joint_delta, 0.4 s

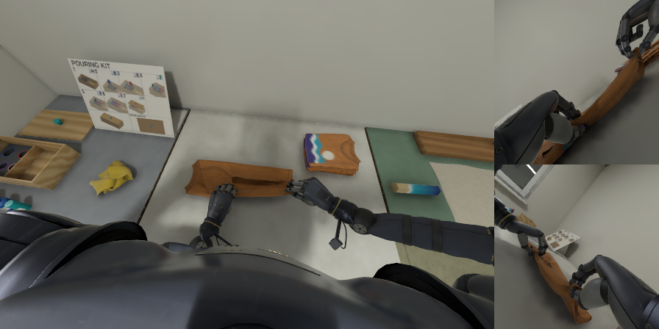R joints 51 68 -112 120 -113 -29 157, 349 -116 76, 34 58 -74, 38 64 67, 0, tips 16 41 123, 24 56 125, 7 55 125, -10 43 56, -22 42 51. L joints -15 40 -62 116 -90 -56 105, 331 92 30, 73 -15 -67, -66 14 -74, 3, tips 15 -38 124, 21 -55 126, 4 -56 126, -13 -54 122, -28 -57 109. Torso joints 744. Base. Head 8 60. Camera 116 9 638, 49 7 -87, 14 -99 0

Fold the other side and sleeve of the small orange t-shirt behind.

Rt501511496i498493497m499494497r500500500l500500500 L485499493511488490492518t500507500i499492499m500493499r500491500l500491500 B500500500 E501500
